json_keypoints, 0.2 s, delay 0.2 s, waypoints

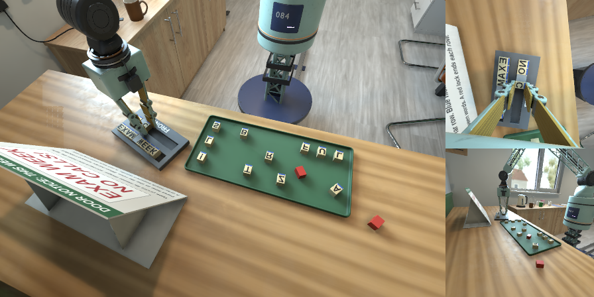R 824 -309 44, 0 0 -100, -94 33 0, 27. Camera 1179 107 592, -51 -23 -83, -33 94 -5
{"arm": {"points": [824.3, -309.9, 164.3, 846.4, -317.1, 44.2, 802.2, -301.8, 44.3]}}

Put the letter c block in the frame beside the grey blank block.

{"arm": {"points": [824.3, -309.9, 164.1, 851.6, -319.2, 44.0, 796.8, -300.2, 44.1]}}
